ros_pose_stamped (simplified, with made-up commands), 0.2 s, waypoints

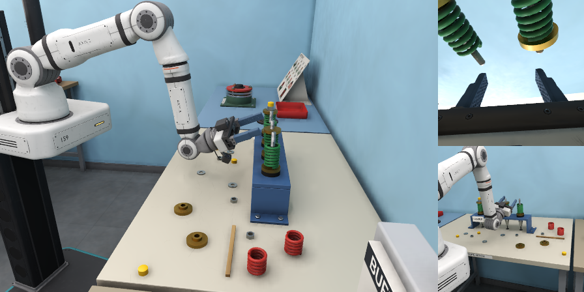R 729 113 223, 91 4 42, -16 96 24, 72. Base. Camera 928 -724 507, -32 87 -38, 94 35 1
pose: {position: {x: 0.7292, y: 0.1126, z: 0.2232}, orientation: {x: 0.058, y: 0.537, z: 0.131, w: 0.831}}
gripper: {position: 0.0722}
base: {forward: 0.0000, left: 0.0000, turn_left: 0.000}

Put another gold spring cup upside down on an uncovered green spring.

pose: {position: {x: 0.7343, y: 0.0528, z: 0.2323}, orientation: {x: 0.230, y: 0.521, z: 0.173, w: 0.804}}
base: {forward: 0.0001, left: 0.0000, turn_left: 0.000}
